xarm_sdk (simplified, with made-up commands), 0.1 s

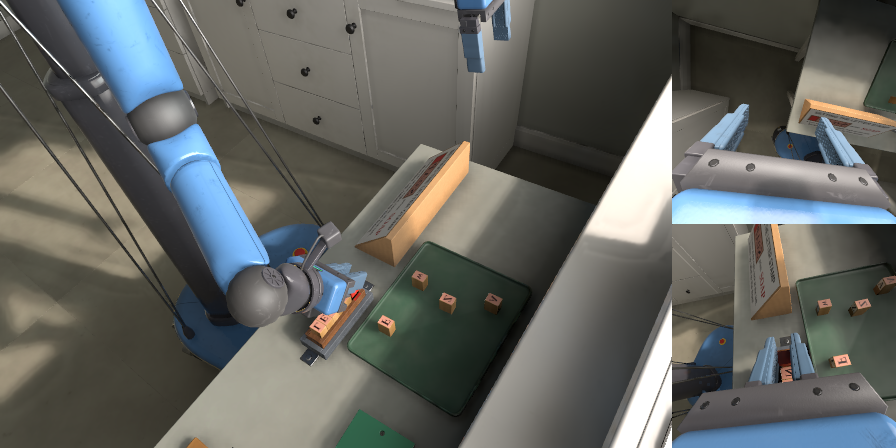R 314 -337 69, 43 56 -70, 80 -60 1, 21. L 582 2 230, 14 -9 -99, -57 -82 -1, 94. Base. Camera 400 -796 737, -12 64 -75, 99 1 -16
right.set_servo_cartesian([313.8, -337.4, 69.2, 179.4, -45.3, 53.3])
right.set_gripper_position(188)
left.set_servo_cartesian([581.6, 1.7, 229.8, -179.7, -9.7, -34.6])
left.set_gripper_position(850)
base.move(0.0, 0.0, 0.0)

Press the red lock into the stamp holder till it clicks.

right.set_servo_cartesian([313.0, -339.3, 66.9, 179.4, -45.2, 53.3])
right.set_gripper_position(0)
left.set_servo_cartesian([581.8, 1.4, 229.8, -179.7, -9.6, -34.6])
base.move(0.0, -0.2, 0.0)
